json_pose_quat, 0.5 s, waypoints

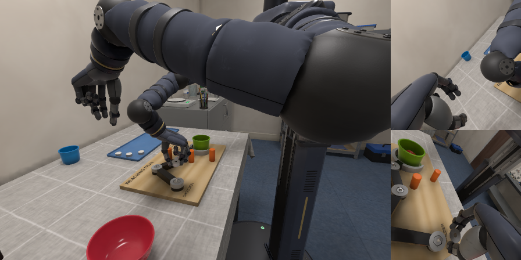R 380 77 864, 0 0 -100, -94 -35 0, 22, tips 14 27 124, 23 63 125, 6 64 126, -10 43 56, -22 41 51. L 520 241 1075, 10 -9 -99, -76 64 -14, 35, tips 15 -21 125, 24 -72 126, 6 -72 126, -10 -40 66, -21 -39 60. Base. Camera 320 685 1185, -2 -95 -32, -100 2 -2
{"right": {"position": [0.380, 0.077, 0.864], "rotation": [0.002, -0.822, 0.569, 0.000], "gripper": 0.022, "thumb": [0.014, 0.027, 0.124], "index": [0.023, 0.063, 0.125], "middle": [0.006, 0.064, 0.126], "ring": [-0.010, 0.043, 0.056], "little": [-0.022, 0.041, 0.051]}, "left": {"position": [0.520, 0.241, 1.075], "rotation": [0.029, -0.422, 0.904, -0.063], "gripper": 0.035, "thumb": [0.015, -0.021, 0.125], "index": [0.024, -0.072, 0.126], "middle": [0.006, -0.072, 0.126], "ring": [-0.010, -0.040, 0.066], "little": [-0.021, -0.039, 0.060]}, "base": [0.000, 0.000, 0.000]}

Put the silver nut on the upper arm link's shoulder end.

{"right": {"position": [0.382, 0.073, 0.827], "rotation": [0.005, -0.822, 0.569, 0.003], "gripper": 0.007, "thumb": [0.015, 0.044, 0.119], "index": [0.022, 0.055, 0.122], "middle": [0.006, 0.055, 0.122], "little": [-0.021, 0.041, 0.051]}, "left": {"middle": [0.006, -0.072, 0.125], "ring": [-0.010, -0.041, 0.065]}}
